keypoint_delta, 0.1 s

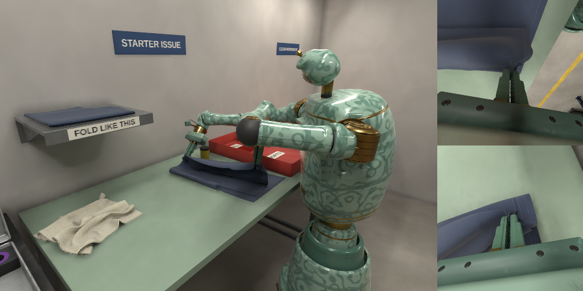R -158 461 1208, -44 76 -48, -74 0 67, 4. L 160 417 1008, -13 98 -16, 75 -1 -66, 4. Base. Camera 554, 0 32 95, 100 1 0

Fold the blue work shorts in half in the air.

R506510507495498502501498495 L515518515502499497495499503 B500500500
